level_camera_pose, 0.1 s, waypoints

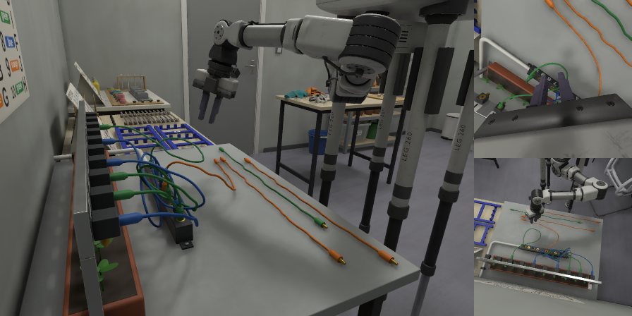R -80 179 849, -26 97 3, 92 26 -28, 21. Base. Camera 370, 1 33 94, 100 -3 0
R480545462474597503592526472021 B500500500

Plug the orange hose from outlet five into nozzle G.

R483552478487595529599513503021
